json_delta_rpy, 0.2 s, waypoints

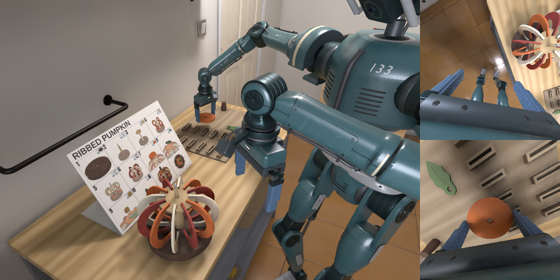R 264 -648 83, 0 0 -100, 94 35 0, 95. L 477 109 327, 0 0 -100, 0 -100 0, 110. Base. Camera 734 462 719, -34 -77 -54, -91 41 -1

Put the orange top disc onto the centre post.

{"right": {"position": {"x": 30.4, "y": 51.3, "z": 15.5}, "rotation": {"roll": 0.5, "pitch": -0.1, "yaw": 8.3}, "grip": 0.77}, "left": {"position": {"x": 0.1, "y": 0.0, "z": 0.0}}, "base": {"forward": 0.0, "left": -0.1, "turn_left": 0.0}}
